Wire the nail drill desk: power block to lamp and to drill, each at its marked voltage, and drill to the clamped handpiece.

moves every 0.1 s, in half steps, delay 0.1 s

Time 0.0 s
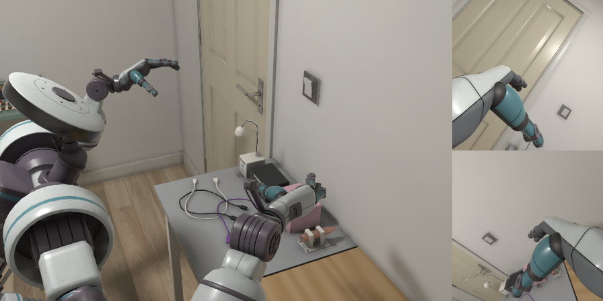C531 R536661490487526596599497514119t521486652i530630654m506630655e465717356 L444657650588512455454543422119t521513652i530370654m506370654e335763626

hold
B499499499
B497495495
B495490491
B492484486
B489479482
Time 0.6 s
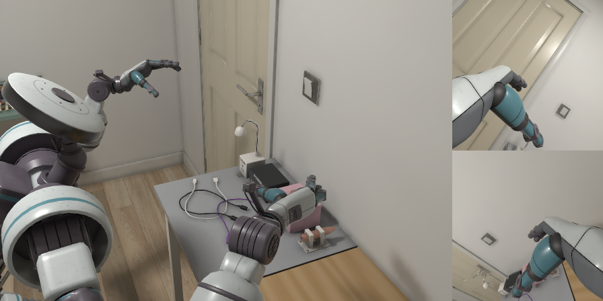C531 R536661486488526596599497513119t521486652i530630654m506630655e463716353 L446657647588512453453543423119t521513652i530370654m506370654e336763625

B487475477
B485472474
B483469471
B481466469
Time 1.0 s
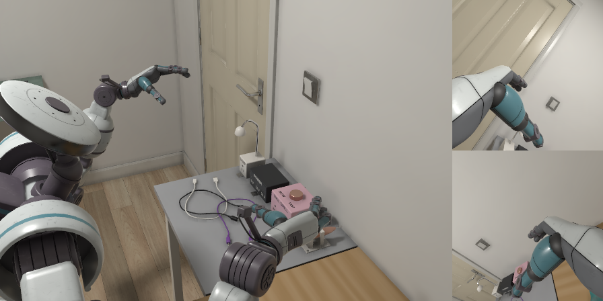C531 R534661460495526596600497506119t521486652i530630654m506630655e450717330 L456657627584512447447543426119t521513652i530370654m506370654e347763611

B480464467
B480463466
B479463466
B479463466
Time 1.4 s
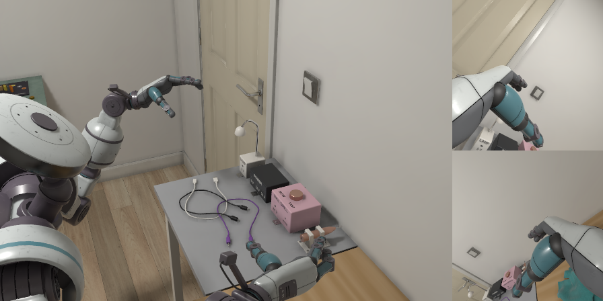C531 R530661430504526597600497497119t521486652i530630654m506630655e437717310 L467657603579512440441543431119t521513652i530370654m506370654e355763599

B480464467
B482466469
B483469471
B485472474
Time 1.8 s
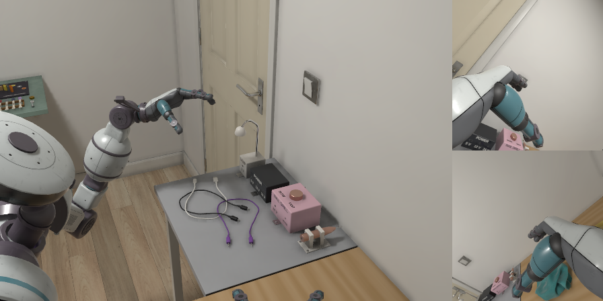C531 R521661392514526596599497486119t521486652i530630654m506630655e414717282 L477657571572512432434543438119t521513652i530370654m506370654e367763577

B487475477
B489479482
B491484486
B494490490
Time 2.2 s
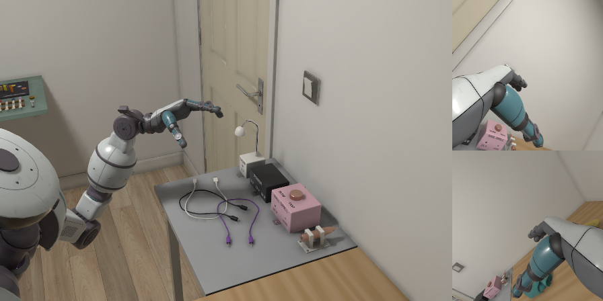C531 R515661371520526595598497480119t521486652i530630654m506630655e401717268 L481657552568512428431543442119t521513652i530370654m506370654e371763567

B497495495
hold
hold
hold
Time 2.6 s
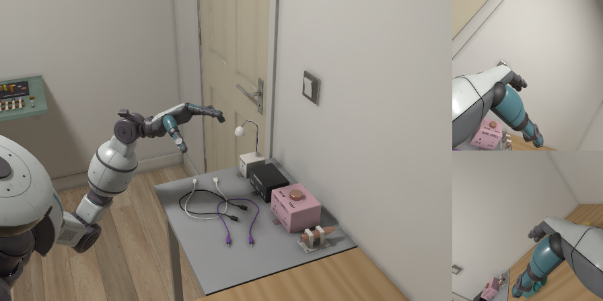C531 R513661367521526594598497479119t521486652i530630654m506630655e399717267 L482657549567512427430543443119t521513652i530370654m506370654e371763565

hold
hold
Li499500500m500502500
Li497500500m500524498
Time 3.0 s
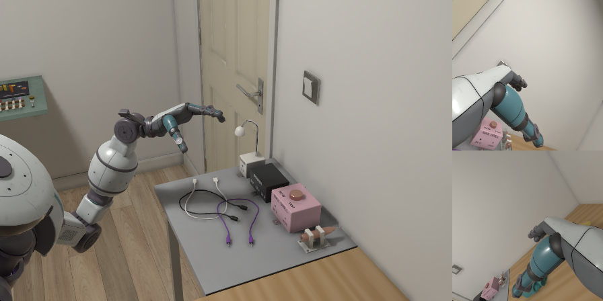C531 R513661367521526594598497479119t521486652i530630654m506630655e399716267 L482657549567512427430543443119t521513652i530370654m506370654e372763565

Li494500500m500554482
Li493500499m502567454
Lm503549448
Lm502522462
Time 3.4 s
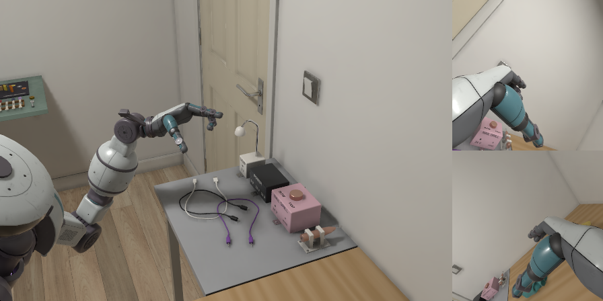C531 R513661367521526594598497479119t521486652i530630654m506630655e399716267 L482657549567512427430543443095t521514652i524372653m506424636e372763565

hold
Lm500502492
Lm500500494
R500498500 L500498500
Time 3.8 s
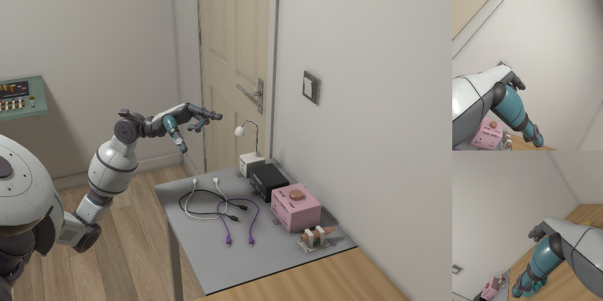C531 R513661367521526594598497479119t521486652i530630654m506630655e399717267 L482657549567512427430543443083t521514652i522375654m508446596e372763565

R500490500e500492500 L500490500e491486505
R498480501e500482500 L498480501e484474508
R498470501e498474501 L497472499e484464508
R498466501e498466501 L497464499e486458507
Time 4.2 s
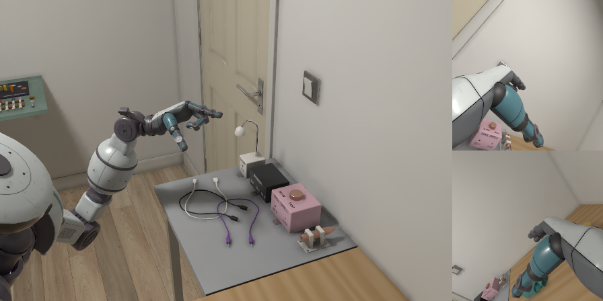C531 R513658367521526594598497479119t521486652i530630654m506630655e400713267 L482654549567512427430543443083t521514652i522375654m508445593e369758567

R499458498e497456499 L500456500e488452508
R499450498e499450496 L500450500e489446510
R500442500e501444496 L500444500e492442513
R501446502499500498500e501446497 L500446500e493446511
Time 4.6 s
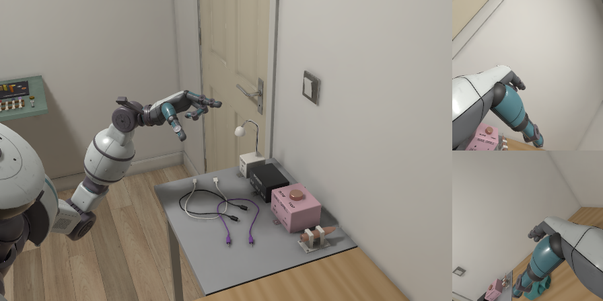C531 R512650367521526594598497479119t521486652i530630654m506630655e399706266 L482645549567512427430543443083t521514652i522375654m508445593e368750568

R500450500e499450498 L500452500e494450506
R500456500e497454499 L500456500499500498500e494456502
R500456500e499454498 L500456500e495456504
R500458500e499458498 L500458500e497458503
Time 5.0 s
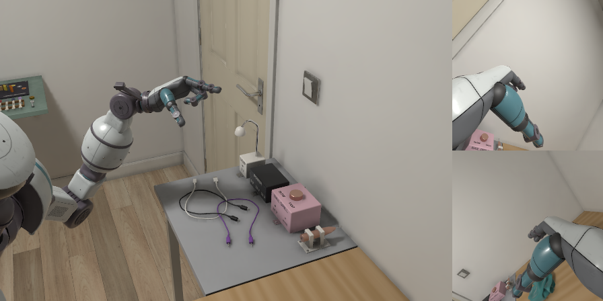C531 R512637367521526594598496479119t521486652i530630654m506630655e400692266 L482633549567511426430543443083t521514652i522375654m508445593e366736570

R500456500e500456500 L498456501e498456505
R500458500e498458501 L498458501e497456503
R500458500e498460501 L500460500e498458501
R500456500e498458501 L500456500e499456503
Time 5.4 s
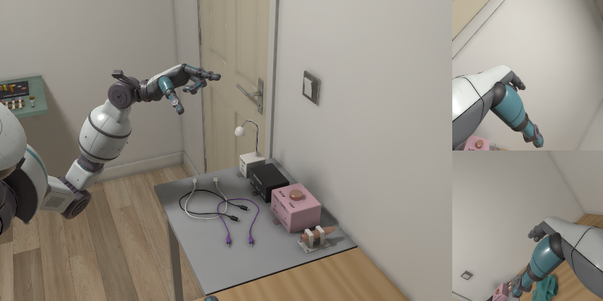C531 R512628367521526594598496479119t521486652i530630654m506630655e400683266 L481624549567511427430543443083t521514652i522375654m508445593e366727571

R500456500e498456501 L500456500e499456503
R497458499e496458499 L500458500e498456501
R498456501e496456499 L500458500e498456501
R500456500e498456501 L498456501e497456499
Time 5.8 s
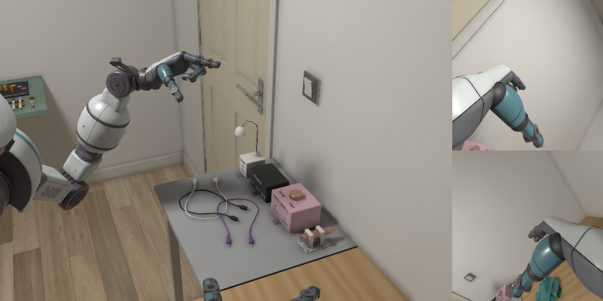C531 R512620367521526594598496479119t521486652i530630654m506630655e399676266 L481616549567511427430543443083t521514652i522375654m508445593e366720571

R500454500e496454501 L498454501e497454499
R500454500e496454501 L498454501502500499500e497454497
R499452498e496450499 L499450498e497450499
R499454498499500498500e494452500 L499454498e497452497
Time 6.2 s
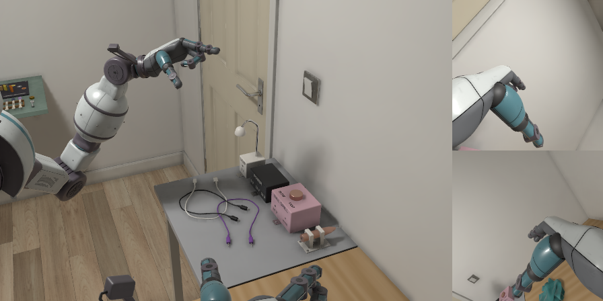C531 R512609367521526594598496479119t521486652i530630654m506630655e399664266 L481605549567511427430544443083t521514652i522375654m508445593e365707571

R498454501e494452500 L498454501e497452497
R498454501e494454502 L498454501e494454496
R498456501e492454503 L500456500e494454494
R500458500e492452503 L500458500e493454492
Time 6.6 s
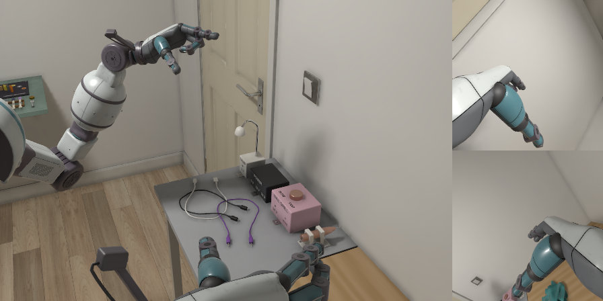C531 R512599367521526594598495479119t521486652i530630654m506630655e398654267 L481595549567511426430544443083t521514652i522375654m508445593e365697570

R502458499e492450503 L500458500e491454493
R502462499e491452503 L500462500e490454491
R502472499501502502500e487458505 L503472501e486460486
R502486499e489468504 L504484501e488470490
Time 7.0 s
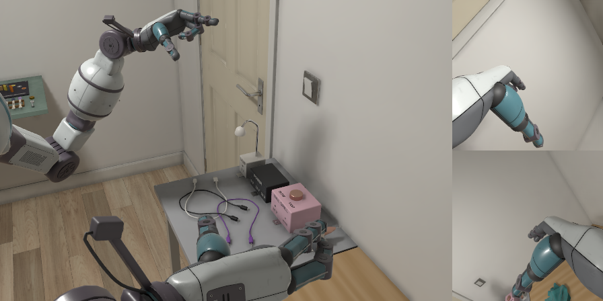C531 R512591367521525594598495479119t521486652i530630654m506630655e396644268 L481587549567511426430544443083t521514652i522375654m508445593e363688568

R504496501499500503500e494478500 L504494501499500503500e490480497
R507508502e499488498 L507506502e491490503
R504500501 L504500501501498502500e498494505
hold
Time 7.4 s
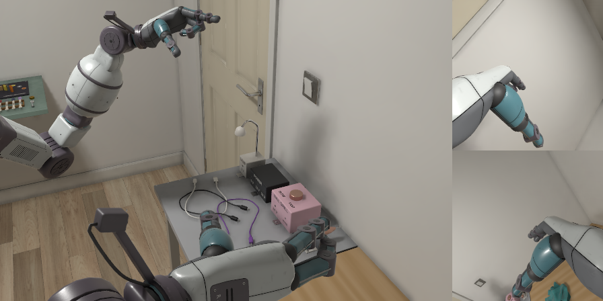C531 R513591367521526594598497479119t521486652i530630654m506630655e395642268 L482587549567512426430543443083t521514652i522375654m508445593e361686567

R497494499500500500500
hold
L496498501t500499500i499502500
L499512504501498504500t500496501i499505500
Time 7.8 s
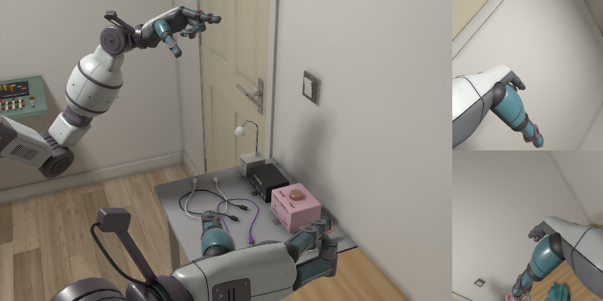C531 R513591367521526594598497479119t521486652i530630654m506630655e395641268 L482586549567512427430543443083t521514652i522375654m508445593e361686567

L503532509501494508500t500492501i500507500
L507552514503490514500t500490501i500506499
L509570518503488520500t500489500i500506498
L512588521505484526500t500489500i500506499
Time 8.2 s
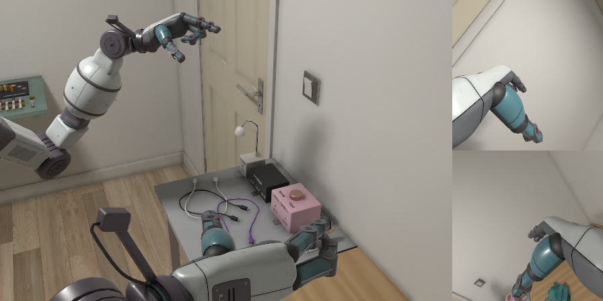C531 R513591367521526594598497479119t521486652i530630654m506630655e395641268 L483593551569517430430539440070t522506653i522385656m508445593e357687567

L513602525506482530500t500489500i500508500
L516610526507480531500t500489500i500510496
L516614528509480531500t500490497i501511490
L516616526509480531500t501490491i502510486
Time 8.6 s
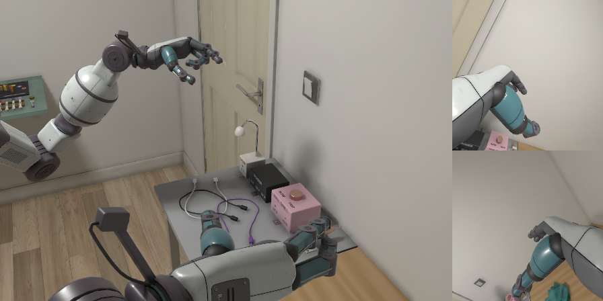C531 R513590367521526594598497479119t521486652i530630654m506630655e395641268 L486618557572536441431526432049t522491653i522397652m508445593e347689565

L516616526507480531500t502489483i503509484
L516616526506480530500t502491483i502509490
L516618526506480530500t501493488i502509495
L517618524506480530500t500495495i500503499
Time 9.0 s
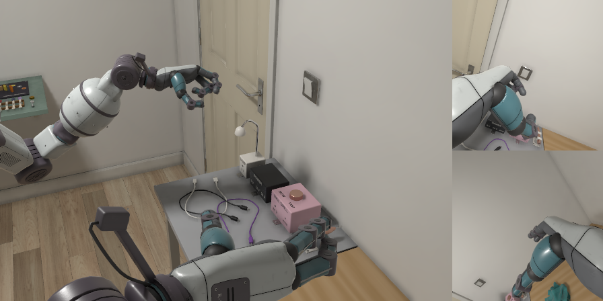C531 R513590367521526594598497479119t521486652i530630654m506630655e395641268 L489644563570554453437515424029t524477636i525410635m508445593e343691563

L517616524508482527500i501504500
L517618524508482527500t500498500
L515620524508482527500
L517618524506482528500t500496500i500501500
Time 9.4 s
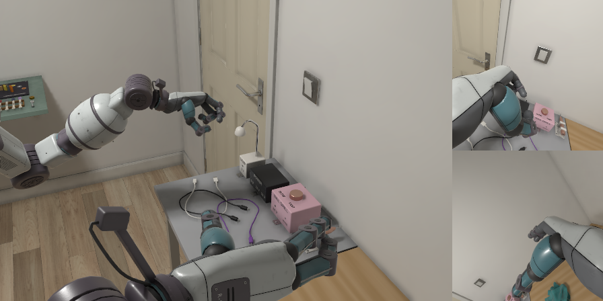C531 R513590367521526594598497479119t521486652i530630654m506630655e395641268 L492667568564568463444507417023t524473633i526415635m508445593e344693560

L516620522506484528500t500499500i500501500e517510489
L516620522507484525500t500494499i500506498m500500498e521510488
L516620522507484525500t500498500i499500500m501500500e524514485
L516620522507482525500t500498500i500502500e531516480
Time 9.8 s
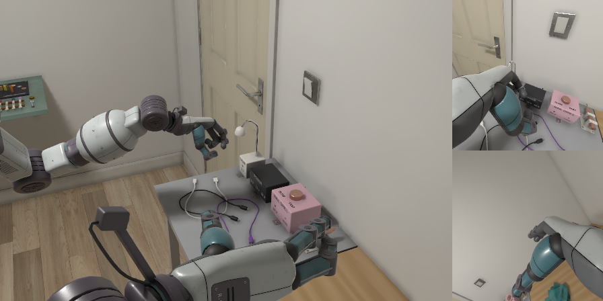C531 R513590367521526594598497479119t521486652i530630654m506630655e395641268 L495697574552582474455500411017t524469633i526418634m508445592e348696557

L518618521506482523500i499497501m500500501e537516478
L522616515506486523500e542516476
L527610510506490521500i500498500e546516475
L532594499505492515500e546514475
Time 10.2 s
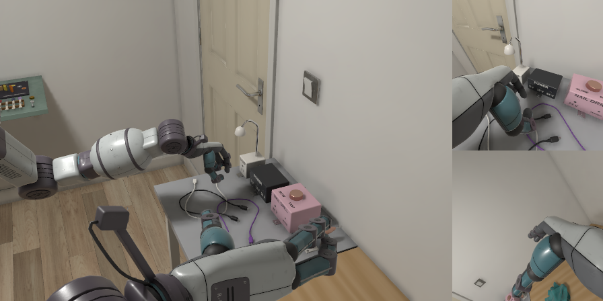C531 R513590367521526594598497479119t521486652i530630654m506630655e395641268 L498722578539590483465497406017t524468633i525416635m508445593e357700552

L531578493504494511500
L526556491503498508500
L521538493502500506500
L511520496
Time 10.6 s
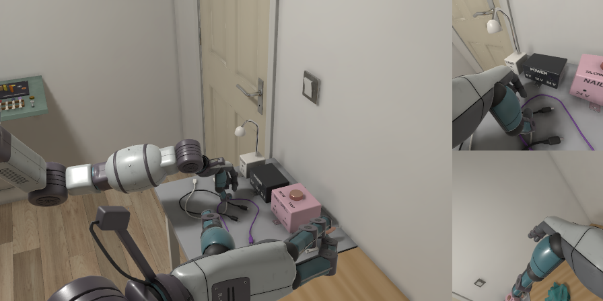C531 R513590367521526594598497479119t521486652i530630654m506630655e395641268 L504738577532594486468496405017t524468633i526416635m508445593e364702548

hold
hold
hold
hold
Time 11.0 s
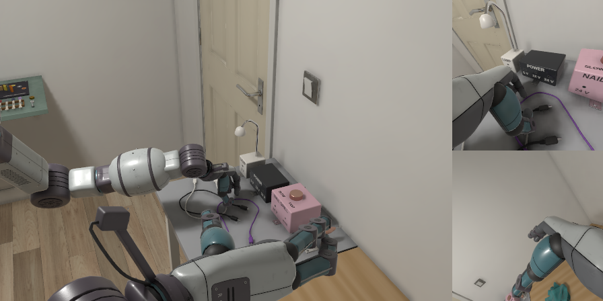C531 R513590367521526594598497479119t521486652i530630654m506630655e395641268 L505739577531594486468497405017t524468633i526416635m508445593e365702547

L511508490
L521518482500502500500
L527528475
L525530480502502499500
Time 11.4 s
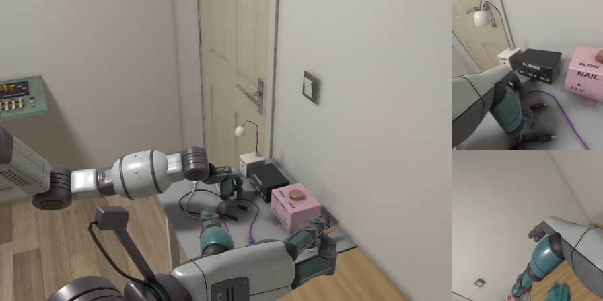C531 R513590367521526594598497479119t521486652i530630654m506630655e395641268 L508743574531594486467496406017t524468633i526416635m508445593e368703545

L519530489
L512528498
L507524502
L505528502t500500501
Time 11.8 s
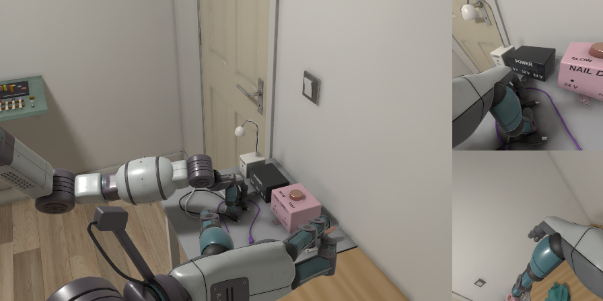C531 R513590367521526594598497479119t521486652i530630654m506630655e395641268 L511746572532594486467498406016t524468632i526417634m508445593e370704543

L503530503i499498502
L503528503499500503500t499501502
R506500506 L503528501t499501503i499497503
Li499497504
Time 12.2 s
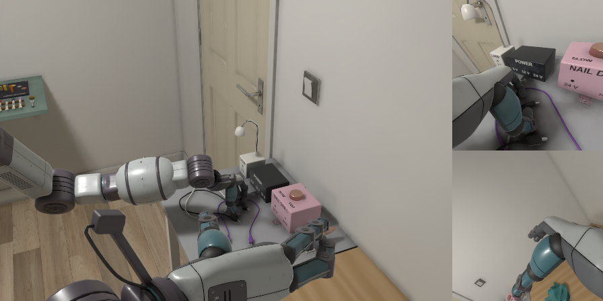C531 R512591367521526594598497479119t521486652i530630654m506630655e395641268 L511746573532594486467497406015t525467632i526417633m508445593e371704543

L503526501i499496504
L502512499t498502503e498498505
L499496498i499495504
L498494494
L495496493t499503502
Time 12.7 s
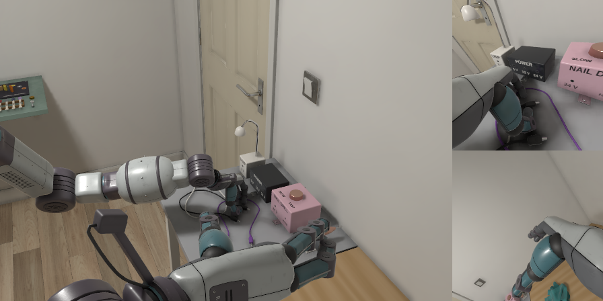C531 R513591367521526594598497479119t521486652i530630654m506630655e395641268 L511745572531594486467497406017t524468634i525416636m508445593e370703544

L494500494t500501500
L497504497t501499498
L500508500i499500500
L500510500i500500499
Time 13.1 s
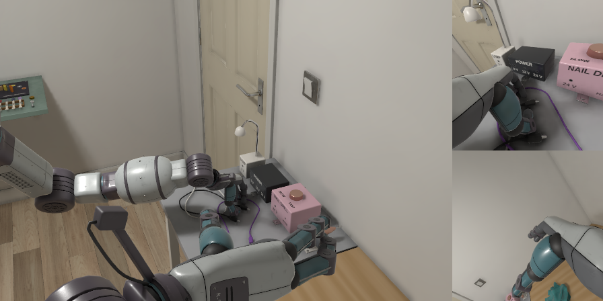C531 R513590367521526594598497479119t521486652i530630654m506630655e395641268 L511745571531594486467497406019t523469635i525413637m508445593e370703543

Li500501499
hold
Li500501500
hold
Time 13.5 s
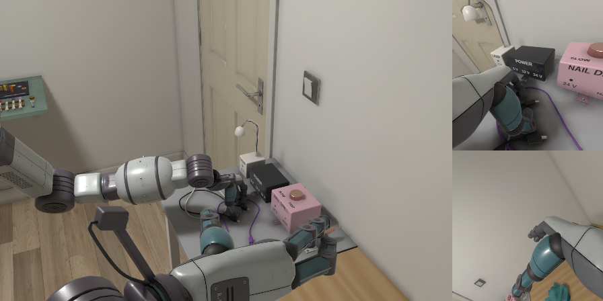C531 R513590367521526594598497479119t521486652i530630654m506630655e395641268 L511745571531594486467497406017t524468633i525414635m508445593e370704543

Li500502500
Lt500496500i501505500
L497504499
Li501505500
Lt500498500i500505500
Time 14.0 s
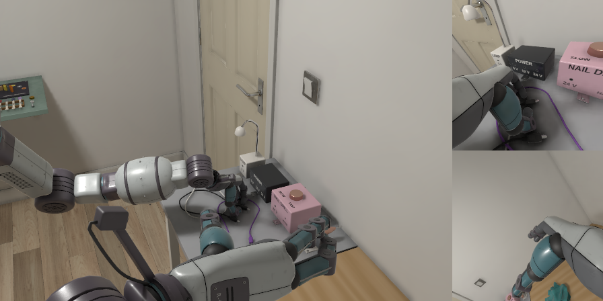C531 R513590367521526594598497479119t521486652i530630654m506630655e395641268 L511746571531594486467497406012t524465633i526419635m508445593e369704543

hold
L500502500t500498500i500504500
Lt500498500i501504500
Lt500498500i501504500
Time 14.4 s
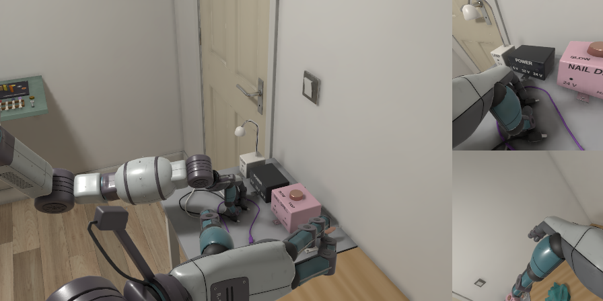C531 R513590367521526594598497479119t521486652i530630654m506630655e395641268 L510746571531594486467497406007t524462633i526424635m508445593e369704543

Lt500497500i501504500
Lt500497500i500504500
L500498500t500496500i500504500
L500492500t500501500i499500500
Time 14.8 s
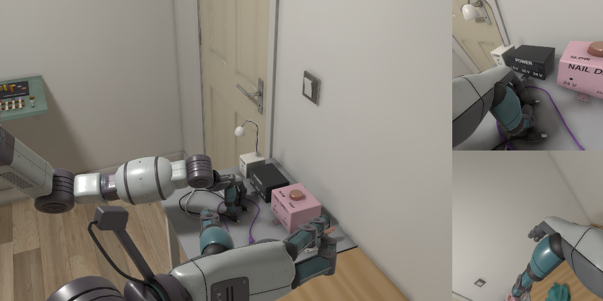C531 R513590367521526594598497479119t521486652i530630654m506630655e395641268 L510746571531594486467497406002t525460633i527428635m508445593e369704543

L500486500t500497498i501503498m500500499
L500482500t500493497i501507496m500501496
L500480500t500496498i501504498
L500478500t501495499i501505499m500500496
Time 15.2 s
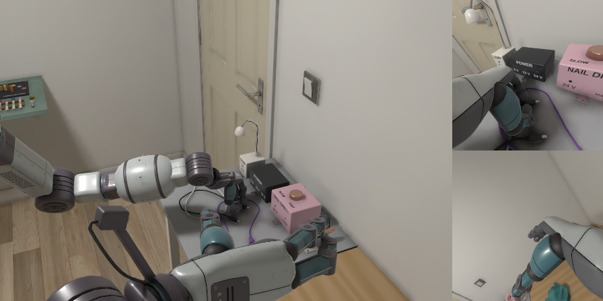C531 R513590367521526594598497479119t521486652i530630654m506630655e395641268 L510743571531594486467497406000t524458632i527430634m508446590e369703544

L500476500m500500496
L500476500m500500496
L500486500m500500496
hold
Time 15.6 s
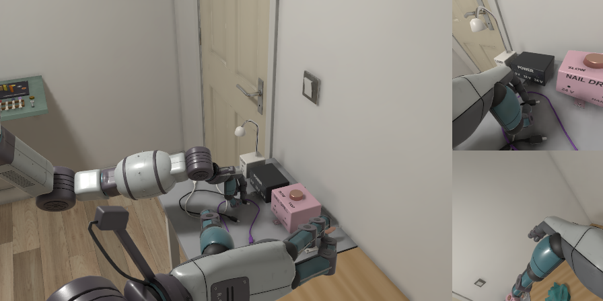C531 R513590367521526594598497479119t521486652i530630654m506630655e395641268 L511737571531594486467497406000t524458633i528430636m508446585e370702545

Li500505497m500500496
hold
L500498500i501505497m500500496
L498482501500498500500
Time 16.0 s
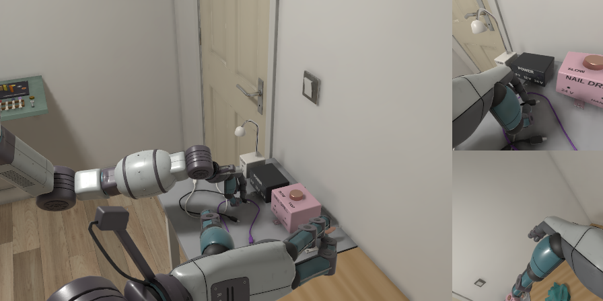C531 R513590367521526594598497479119t521486652i530630654m506630655e395641268 L511738571531594486467497406000t524458633i527430635m508446581e370703545

L499464503500490500500m500499498
L499460504503474501500e526500489
L499468504503458501500t501494498i501506497m500499499
L502486506503444501500t501493497i501507496
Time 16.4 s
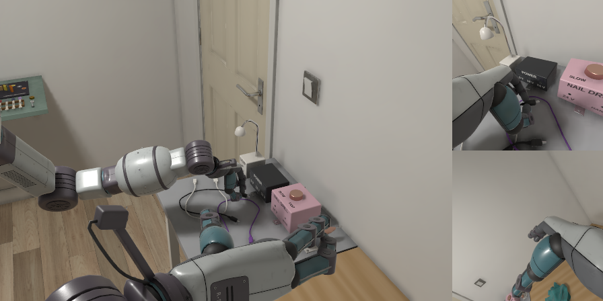C531 R513590368521526594598497479119t521486652i530630654m506630655e395641268 L510731572533594491479498402000t524458633i528430635m508445579e375703542

L503502508505434502500t501491497i501508496
L505510507505428502500t501490496i501509495e581508435
L505510507507430502500t501489496i502510495e585498440
L508516510505438502500t501488495i502511494e581490448
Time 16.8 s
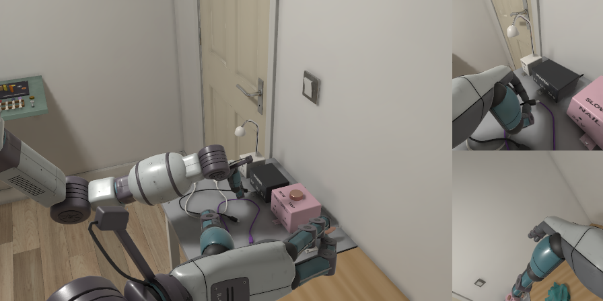C531 R513590367521526594598497479119t521486652i530630654m506630655e395641268 L511731574533594508526499403000t524458633i527430635m508445578e390705529

L514522510505450502500e574484459
L519528510503470501500t502489495
L518528508503488501500
L510518505t502491496i502510495
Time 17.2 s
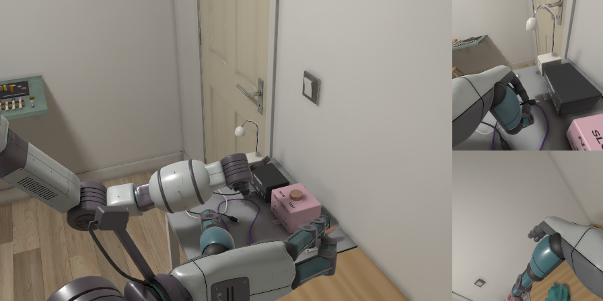C531 R513590367521526594598497479119t521486652i530630654m506630655e395641268 L513736577528594519552502415000t524457633i527430635m508445578e401702523

L503506501t501492496i502509495
Lt501496498i501505497m500499500
hold
L503502501
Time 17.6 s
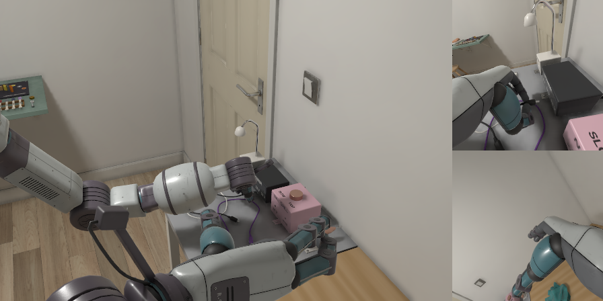C531 R513590367521526594598497479119t521486652i530630654m506630655e395641268 L514737577528594520553503415001t524458633i527430635m508444578e402702523

L516502503
L529500504
L534498505500502500500
L525500506
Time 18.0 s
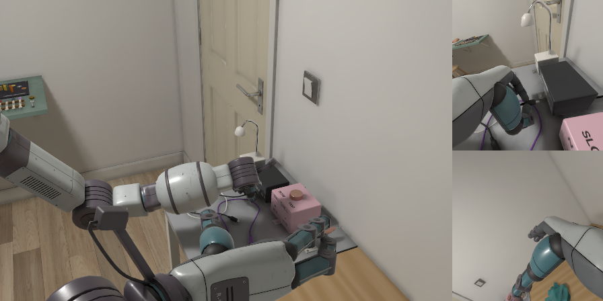C531 R513590367521526594598497479119t521486652i530630654m506630655e395641268 L518737578527594520553503415001t524458633i527430635m508444578e406700522

L517500507
L513498506
L507498502
L504498501
